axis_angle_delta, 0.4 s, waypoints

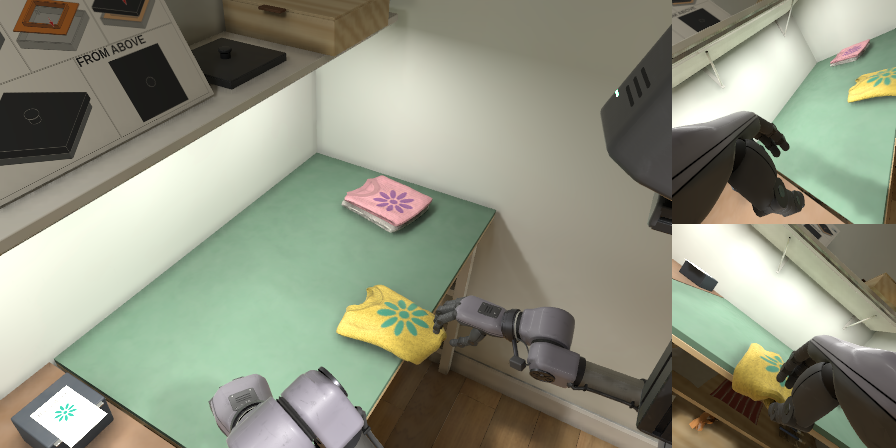R 416 -325 54, 50 -1 -87, 87 -1 50, 28, tips 15 25 125, 22 68 125, 5 69 125, -13 69 122, -33 69 109. L 550 136 233, 14 -10 -99, -80 57 -17, 56, tips 15 -11 124, 24 -82 126, 5 -83 125, -14 -83 122, -36 -83 110. Base. Camera 233 453 938, 40 -68 -61, -86 -52 1

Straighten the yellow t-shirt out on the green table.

right position: 0.0 0.5 4.2; rotation: 0.01 -0.37 0.93 4.4; gripper: 3.6; thumb: 0.0 -0.4 0.0; index: 0.0 0.4 0.0; middle: 0.0 0.4 0.0; ring: 0.0 0.4 0.0; little: -0.1 0.4 0.0
left position: 0.0 0.0 0.0; thumb: 0.0 0.0 0.0; index: 0.0 0.0 0.0; middle: 0.0 0.0 0.0; ring: 0.0 0.0 0.0; little: 0.0 0.0 0.0
base: 0.0 0.0 0.0
